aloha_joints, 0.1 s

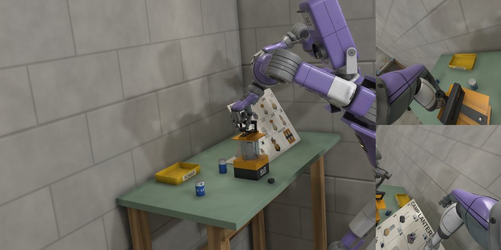R joints 112 117 -31 128 -72 73 -158, 321 -382 391, 34 0 -94, 94 0 34, 96, tips 15 -12 123, 21 106 124, 4 106 125, -13 107 122. L joints 151 4 -102 102 84 -89 114, 468 -81 213, 0 0 -100, -95 -30 0, 10, tips 15 -29 124, 15 -63 125, 7 -44 63, -10 -42 56. Torso joints 389. Base. Camera 592 1596 643, 5 -97 -23, -99 -3 -11
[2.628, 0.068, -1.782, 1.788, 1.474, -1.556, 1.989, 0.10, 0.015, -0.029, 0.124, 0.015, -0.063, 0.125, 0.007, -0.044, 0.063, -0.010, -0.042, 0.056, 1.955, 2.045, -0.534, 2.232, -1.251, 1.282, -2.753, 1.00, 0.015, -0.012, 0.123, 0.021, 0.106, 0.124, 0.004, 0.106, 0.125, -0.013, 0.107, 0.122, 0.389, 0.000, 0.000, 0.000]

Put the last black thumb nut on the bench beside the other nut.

[2.630, 0.126, -1.754, 1.830, 1.469, -1.575, 1.957, 0.00, 0.017, -0.047, 0.118, 0.018, -0.046, 0.119, 0.007, -0.044, 0.062, -0.010, -0.042, 0.056, 1.954, 2.045, -0.536, 2.235, -1.253, 1.280, -2.751, 1.00, 0.015, -0.012, 0.123, 0.021, 0.106, 0.124, 0.004, 0.106, 0.125, -0.013, 0.107, 0.122, 0.390, 0.000, 0.000, 0.000]
